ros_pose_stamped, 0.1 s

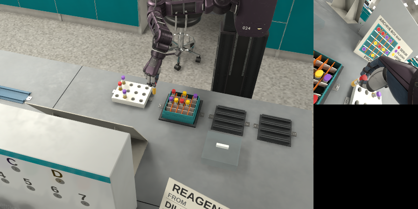R 475 -440 145, 0 -1 -100, 91 -41 0, 10, tips 12 28 104, 21 50 105, 5 52 105, -8 35 48, -18 34 44. Base. Camera 1581 -300 1158, -69 -8 -72, -11 99 -1
pose: {position: {x: 0.4749, y: -0.4400, z: 0.1447}, orientation: {x: 0.839, y: 0.544, z: -0.003, w: 0.002}}
gripper: {position: 0.0102}
thumb: {thumb_x: 0.0124, thumb_y: 0.0283, thumb_z: 0.1044}
index: {index_x: 0.0205, index_y: 0.0504, index_z: 0.1054}
middle: {middle_x: 0.0053, middle_y: 0.0517, middle_z: 0.1052}
ring: {ring_x: -0.0080, ring_y: 0.0346, ring_z: 0.0479}
little: {little_x: -0.0179, little_y: 0.0340, little_z: 0.0438}
base: {forward: 0.0000, left: 0.0000, turn_left: 0.000}

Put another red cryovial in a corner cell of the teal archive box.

pose: {position: {x: 0.5004, y: -0.3867, z: 0.1450}, orientation: {x: 0.813, y: 0.583, z: 0.001, w: -0.001}}
gripper: {position: 0.0000}
thumb: {thumb_x: 0.0139, thumb_y: 0.0410, thumb_z: 0.1002}
index: {index_x: 0.0192, index_y: 0.0440, index_z: 0.1034}
middle: {middle_x: 0.0046, middle_y: 0.0457, middle_z: 0.1028}
ring: {ring_x: -0.0085, ring_y: 0.0351, ring_z: 0.0473}
little: {little_x: -0.0178, little_y: 0.0345, little_z: 0.0433}
base: {forward: 0.0001, left: -0.0001, turn_left: 0.000}
